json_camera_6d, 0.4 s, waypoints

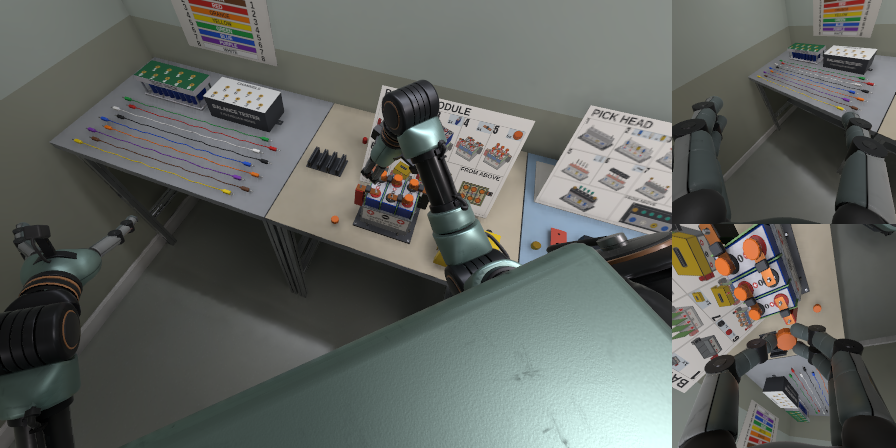R 102 -130 713, -8 25 96, -67 71 -24, 14, tips 0 -16 145, 12 15 146, -12 17 147. L -446 8 523, -40 -53 75, 91 -15 38, 126, tips 0 75 145, 12 -74 147, -12 -74 147. Base. Camera 801, 0 -52 -86
{"right": {"position": [0.102, -0.130, 0.713], "rotation": [0.743, 0.660, -0.114, -0.665, 0.707, -0.240], "gripper": 0.014, "thumb": [0.000, -0.016, 0.145], "index": [0.012, 0.015, 0.146], "middle": [-0.012, 0.017, 0.147]}, "left": {"position": [-0.446, 0.008, 0.523], "rotation": [0.093, -0.835, -0.542, 0.911, -0.148, 0.384], "gripper": 0.126, "thumb": [0.000, 0.075, 0.145], "index": [0.012, -0.074, 0.147], "middle": [-0.012, -0.074, 0.147]}, "base": [0.000, 0.000, 0.000]}

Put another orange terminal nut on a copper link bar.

{"right": {"position": [0.138, -0.112, 0.760], "rotation": [0.992, 0.122, -0.030, -0.123, 0.891, -0.436], "gripper": 0.000, "thumb": [0.000, -0.007, 0.142], "index": [0.012, 0.008, 0.144], "middle": [-0.012, 0.006, 0.143]}, "left": {"position": [-0.445, 0.007, 0.523], "rotation": [0.093, -0.835, -0.542, 0.911, -0.148, 0.384], "gripper": 0.126, "thumb": [0.000, 0.075, 0.145], "index": [0.012, -0.074, 0.147], "middle": [-0.012, -0.074, 0.147]}, "base": [0.000, 0.000, 0.000]}
